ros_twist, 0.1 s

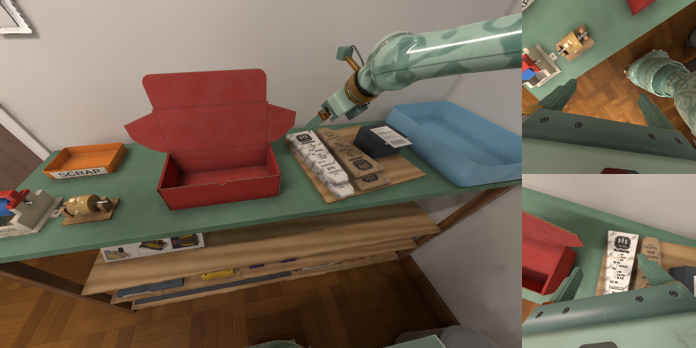R 615 -263 194, 59 18 -79, 48 -86 16, 98. L 406 367 230, 4 -9 -100, -70 -71 3, 110. Base. Head -10 46. Camera 182 -13 448, 69 -12 -72, -17 -99 0

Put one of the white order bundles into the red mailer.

right_twist: {linear: {x: -0.094, y: -0.115, z: -0.097}, angular: {x: -0.03, y: 1.13, z: -0.76}}
right_gripper: {position: 0.098}
left_twist: {linear: {x: 0.000, y: 0.000, z: 0.000}, angular: {x: 0.00, y: 0.00, z: 0.00}}
left_gripper: {position: 0.110}
cmd_vel: {linear: {x: 0.000, y: 0.000}, angular: {z: 0.00}}
head: {pan: 0.00, tilt: 0.00}
